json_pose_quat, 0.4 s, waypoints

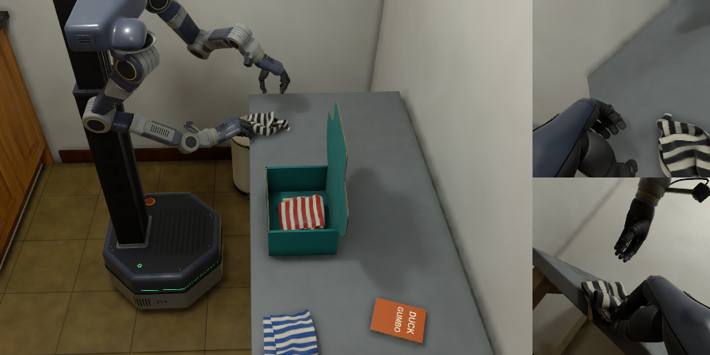R 382 -23 807, 66 33 -67, 60 30 74, 0, tips 15 40 126, 22 51 126, 4 55 126, -13 55 121, -27 49 110. L 484 74 923, 0 0 -100, -100 1 0, 46, tips 14 -16 124, 21 -77 125, 4 -78 125, -13 -78 122, -28 -80 109. Base. Camera 399 -1558 2044, 3 72 -69, 100 -4 0
{"right": {"position": [0.382, -0.023, 0.807], "rotation": [0.213, 0.478, 0.779, 0.345], "gripper": 0.000, "thumb": [0.015, 0.040, 0.126], "index": [0.022, 0.051, 0.126], "middle": [0.004, 0.055, 0.126], "ring": [-0.013, 0.055, 0.121], "little": [-0.027, 0.049, 0.110]}, "left": {"position": [0.484, 0.074, 0.923], "rotation": [0.000, 0.702, -0.712, 0.001], "gripper": 0.046, "thumb": [0.014, -0.016, 0.124], "index": [0.021, -0.077, 0.125], "middle": [0.004, -0.078, 0.125], "ring": [-0.013, -0.078, 0.122], "little": [-0.028, -0.080, 0.109]}, "base": [0.000, 0.000, 0.000]}

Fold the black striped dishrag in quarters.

{"right": {"rotation": [0.210, 0.479, 0.780, 0.344], "thumb": [0.017, 0.063, 0.117], "index": [0.020, 0.037, 0.120], "middle": [0.004, 0.044, 0.122], "ring": [-0.013, 0.054, 0.121], "little": [-0.027, 0.049, 0.109]}, "left": {"position": [0.483, 0.074, 0.923], "thumb": [0.015, -0.016, 0.124], "ring": [-0.013, -0.077, 0.122], "little": [-0.028, -0.079, 0.109]}}
